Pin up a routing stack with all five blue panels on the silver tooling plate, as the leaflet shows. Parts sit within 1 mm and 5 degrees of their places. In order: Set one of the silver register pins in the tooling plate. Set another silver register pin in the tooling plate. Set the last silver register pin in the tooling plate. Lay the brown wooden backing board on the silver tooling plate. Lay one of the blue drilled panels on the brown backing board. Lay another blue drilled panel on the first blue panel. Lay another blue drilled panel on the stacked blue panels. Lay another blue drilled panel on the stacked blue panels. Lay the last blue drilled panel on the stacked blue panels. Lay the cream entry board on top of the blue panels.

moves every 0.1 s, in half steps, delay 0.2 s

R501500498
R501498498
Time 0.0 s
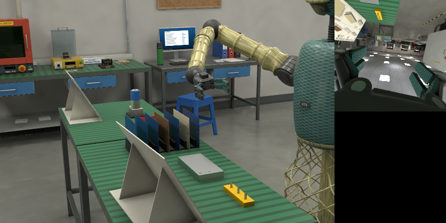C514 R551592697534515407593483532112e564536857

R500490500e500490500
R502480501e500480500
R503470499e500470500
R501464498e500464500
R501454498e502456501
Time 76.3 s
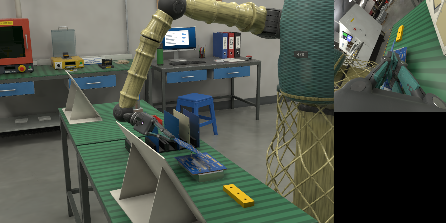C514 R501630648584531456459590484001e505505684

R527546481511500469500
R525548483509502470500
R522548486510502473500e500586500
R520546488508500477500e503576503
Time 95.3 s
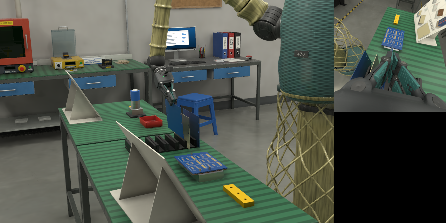C514 R505605711536567435408515465001e512449743

R517498391507502476500
R517496388507500476500
R515500387510500476500e506522408
R511512397509500473500e499536418
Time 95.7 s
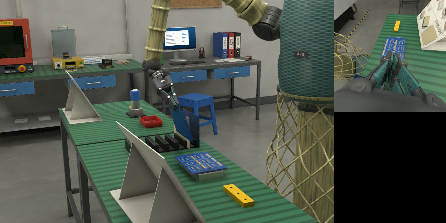C514 R508605687548564440412534466001e513452721

R509524414509500467500
R505538435512502464500
R501546450512502464500
R499548458512502464500
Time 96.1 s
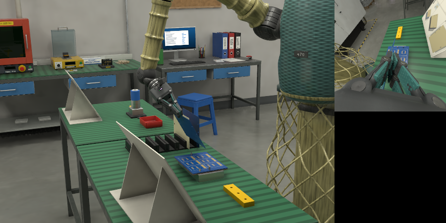C514 R510609668563556446423557470001e512463703

R499550460512500464500
R498550462512500464500e477594466
R499550460512500464500
R499550460512502464500
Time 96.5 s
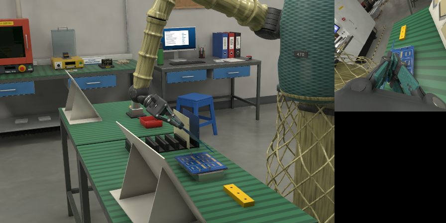C514 R510620659576542451442578477001e507483692

R501550459512502464500
R499550460512502464500
R501550462512502464500
R501550467511502469500
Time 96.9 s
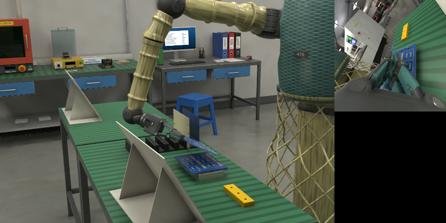C514 R509631650585525454465593485001e505505686

R502552472511502472500
R503552477508502474500
R503548480507502479500e500588503
R501536487507502484500e499560510
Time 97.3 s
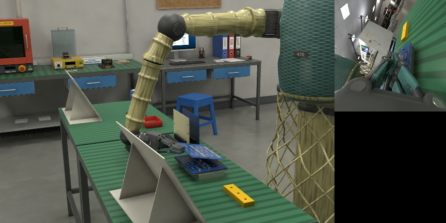C514 R509642644589509456487599493001e505527683

R501522493504502490500e501538504
R501510499e501518501
R501502499
hold
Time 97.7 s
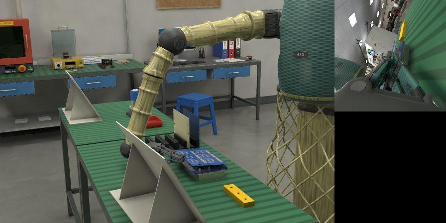C514 R509648642589503455495600496001e505537683

hold
hold
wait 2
R501504499
R500510497501500499500
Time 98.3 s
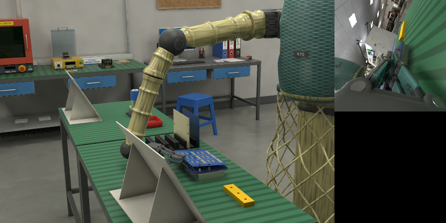C514 R510648642589503455494600496001e505537683

R500512497
R501510499
hold
hold
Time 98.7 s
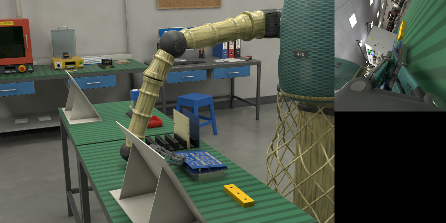C514 R509651642589503455495600496001e505540683

hold
R500500500500500500509
hold
hold
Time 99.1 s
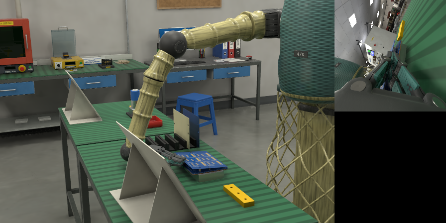C514 R510651642589503455495600496001e505540683

hold
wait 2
R493500496
R483500495
R473498499497500503500
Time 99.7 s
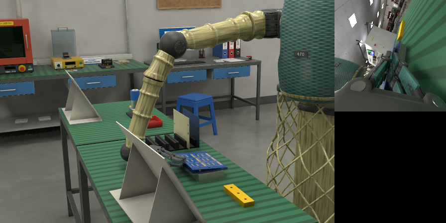C514 R509651642589503455495600496005e505540683

R466492509496500507500
R474468527495500517500
R488444541492500526500e483398514
R506424551488502533500
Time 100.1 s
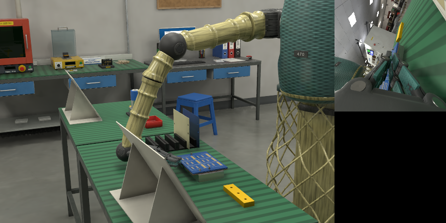C514 R503650643589506455491599494005e504537685

R521416556488500536500
R522412558488500536500e502344527
R523414559488500536500e506356534
R522420563488498536500e513364538
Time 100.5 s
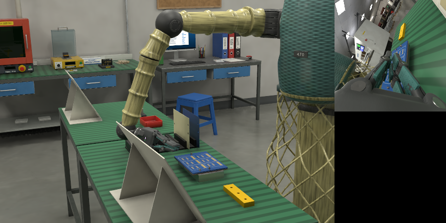C514 R505634654585523453468594486005e502506690

R524428568488498536503e518374542
R525440572489498534500e518388551
R525450575489498534503
R524462582488498536500
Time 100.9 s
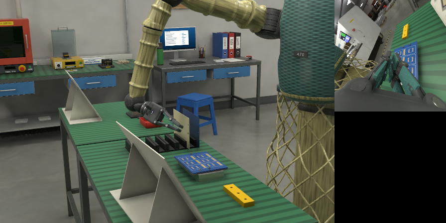C514 R510618668576539448444580478006e505479700

R524472587488500536503
R525484594489500534500e507442582
R524494599489498534500e501454593
R524502601489498534500
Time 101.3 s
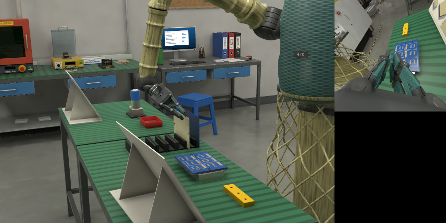C514 R514611686564553444425560472010e508463716

R524508604489498534504
R526510606489500534500e500482620
R526508606488500536500e506486631
R526508603489500534500e510490630
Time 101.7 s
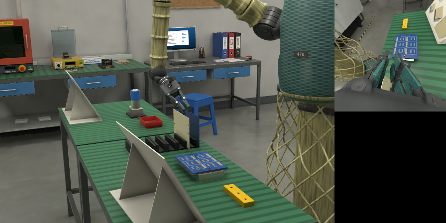C514 R519612708549562438413537468014e507457740

R524508596489500531503e514496623
R521508579492498526500e516500602
R516506563493498521500
R510502541496500516500
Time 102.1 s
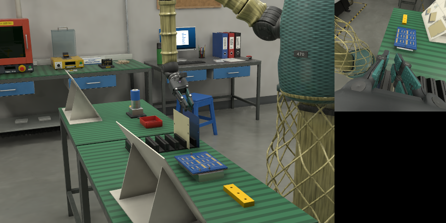C514 R524614729532566432406511466017e510456767

R507502524499500510500
R503500511
R500500503
R500500500
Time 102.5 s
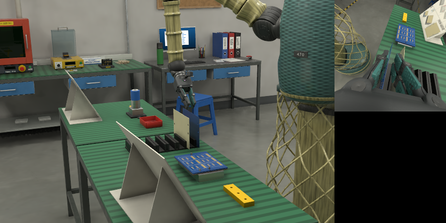C514 R526614737526566430406500466017e512456775

hold
hold
R503506494
R504516490
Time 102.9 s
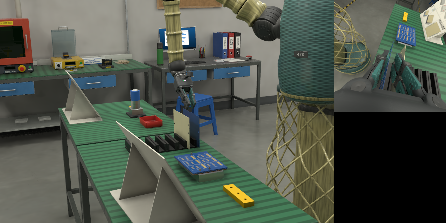C514 R526614738526567430406500466017e512456774

R504524487
R504526490
R503522494
R501514496e495516514
